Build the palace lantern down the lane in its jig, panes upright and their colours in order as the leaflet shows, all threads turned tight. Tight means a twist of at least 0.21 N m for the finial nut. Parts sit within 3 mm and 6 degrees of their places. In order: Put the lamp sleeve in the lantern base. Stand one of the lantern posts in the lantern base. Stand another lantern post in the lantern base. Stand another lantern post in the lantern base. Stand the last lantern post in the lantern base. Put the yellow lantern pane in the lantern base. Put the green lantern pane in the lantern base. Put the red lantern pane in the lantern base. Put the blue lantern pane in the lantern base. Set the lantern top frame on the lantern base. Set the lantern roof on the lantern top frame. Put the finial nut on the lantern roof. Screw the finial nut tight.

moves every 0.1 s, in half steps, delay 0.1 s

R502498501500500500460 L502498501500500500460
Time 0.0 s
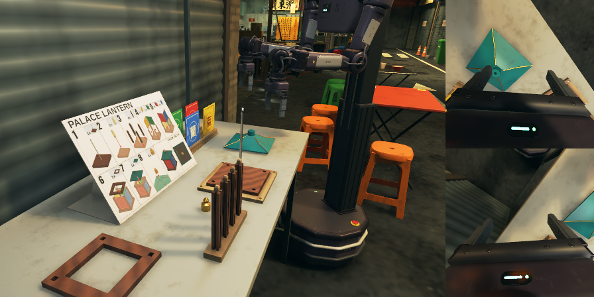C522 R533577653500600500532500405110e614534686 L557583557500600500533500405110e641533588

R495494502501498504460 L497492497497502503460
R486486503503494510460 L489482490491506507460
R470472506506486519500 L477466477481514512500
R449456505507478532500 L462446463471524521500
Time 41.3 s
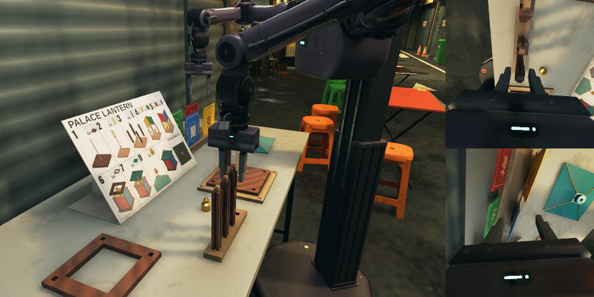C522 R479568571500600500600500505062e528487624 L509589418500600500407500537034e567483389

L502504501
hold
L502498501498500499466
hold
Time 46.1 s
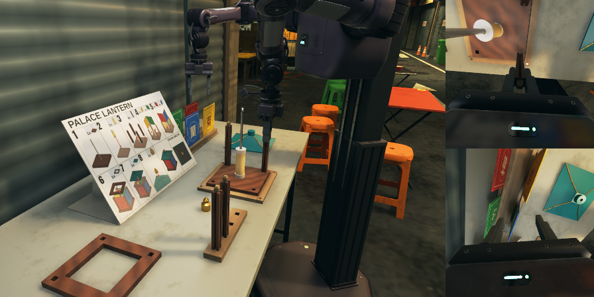C522 R479568572500600500600500505062e528487624 L541589492500600499536501593018e530481431

hold
hold
hold
hold
hold
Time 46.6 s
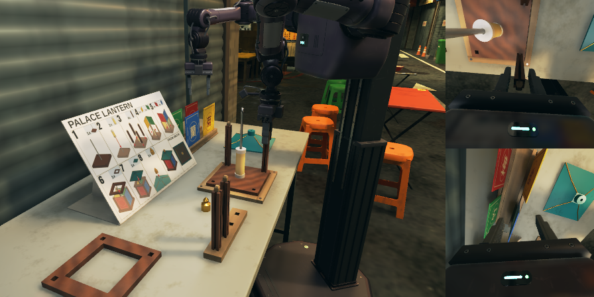C522 R479568572500600500600500505062e528487624 L541589492500600499536501593034e530481431

L501484498
L501464498
L501440496500498500500
L500424489500494500500
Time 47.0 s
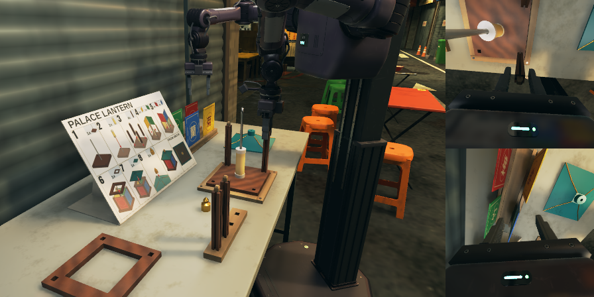C522 R479568572500600500600500505062e528487624 L540582492500600500536501593034e532476429

L493430468500482500500
L482446445500470500500
L470464419501458498500
L460476398501448498500e570488411
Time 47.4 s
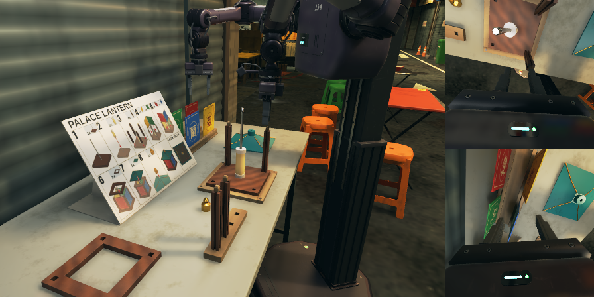C522 R479568572500600500600500505062e528487624 L536569481500600500514500599034e542469414

L458484393500446500500
L460488394499446502500
L460490394500446500500
L458490393498446499500
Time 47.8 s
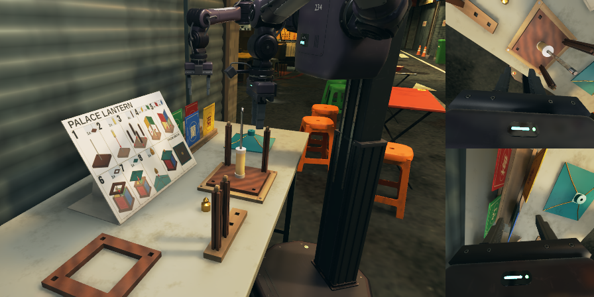C522 R479568572500600500600500505062e528487624 L526566457500600501472499596034e559470397

L458492391498446499500
L458492391499444502500e549508471
L458490393499444502500e539502480
L457490395499446502500
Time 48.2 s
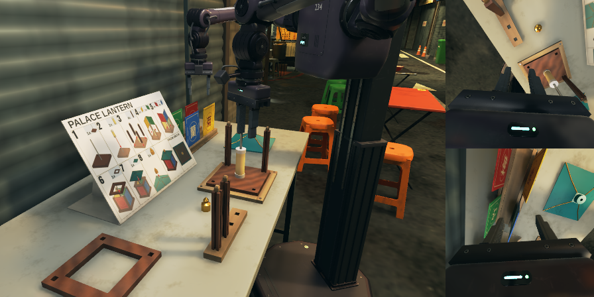C522 R479568572500600500600500505062e528487624 L516565433500600500434500575034e571472389

L460496394498446499500
L460506398498448499500
L467520416497458501500
L477532439499468502500
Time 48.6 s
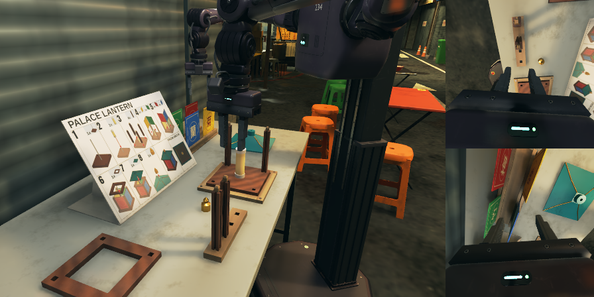C522 R479568571500600500600500505062e528487624 L507566411500600500411500545034e574475388

L487534466499480502500
L497530486498490499500
L501516498
L501504503499500502500
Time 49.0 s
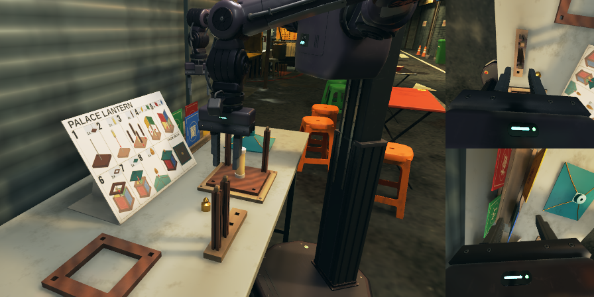C522 R479568571500600500600500505062e528487625 L505573406501600500407501536034e572478388

hold
hold
L502516501
L502536501
